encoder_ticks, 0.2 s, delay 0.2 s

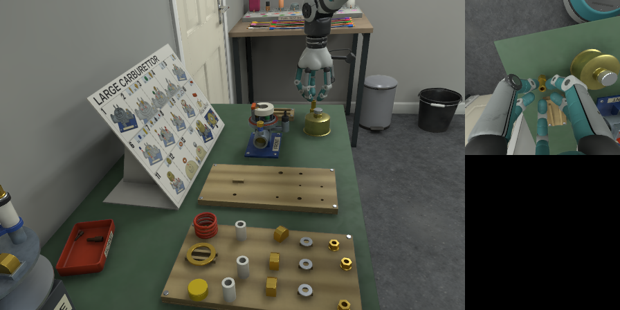R joints 38 54 69 0 58 -81, 589 -411 70, 0 1 -100, 73 68 0, 30, tips 0 -23 146, 22 -7 147, 13 18 147, -13 18 147, -22 -7 147. Torso joints 704. Base. Camera 298 615 492, 44 -74 -51, -88 -47 -7
2480,2659,2833,2050,2702,1125,30,0,-23,146,22,-7,147,13,18,147,-13,18,147,-22,-7,147,704,0,0,2048

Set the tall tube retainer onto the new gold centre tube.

2479,2671,2831,2050,2692,1126,30,0,-23,147,22,-7,147,13,19,147,-14,19,147,-22,-7,147,704,0,0,2048
